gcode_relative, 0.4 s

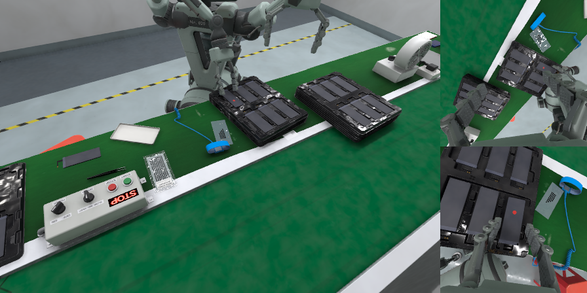R 385 194 77, 37 35 -86, 79 -61 10, 57. L 507 390 333, 0 0 -100, 0 -100 0, 116. Camera 1167 370 631, -63 -16 -76, -28 96 2

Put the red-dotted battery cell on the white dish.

T1 G91 G1 X-0.4 Y0.6 Z-17.1 A-0.5 B0.1 C0.0 S16.7
